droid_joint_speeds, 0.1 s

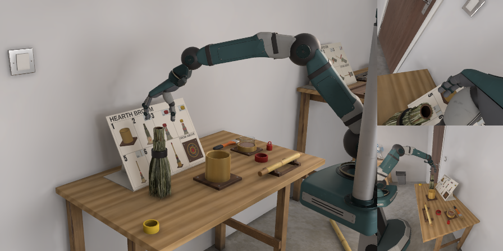R joints -37 29 73 40 0, 586 410 302, 0 0 -100, 80 60 0, 78, tips 15 0 124, 21 93 126, 4 93 125. Torso joints 492. Base. Camera -625 1170 719, 77 -56 -30, -59 -81 0

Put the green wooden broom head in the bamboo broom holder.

[0.00, 0.00, 0.00, 0.00, 0.00, 0.20, -0.001, 0.010, 0.000, 0.000, 0.000, 0.000, 0.000, -0.011, 0.001, 0.000, 0.000, 0.000, 0.00]
